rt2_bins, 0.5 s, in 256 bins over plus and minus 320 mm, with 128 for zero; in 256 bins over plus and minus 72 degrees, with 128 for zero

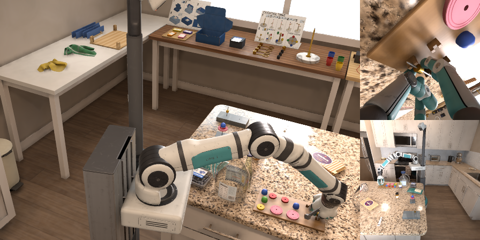R 709 291 31, 1 46 -89, 24 86 45, 40, tips 0 28 99, 15 -5 149, 18 24 147, -14 20 147, -14 -4 149. Base. Camera 264 -982 1204, -11 84 -52, 99 16 4

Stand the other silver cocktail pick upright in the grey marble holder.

0 131 135 160 134 138 107 192 128 128 128 128 128 128 128 128 128 128 128 128 128 128 128 128 128 128
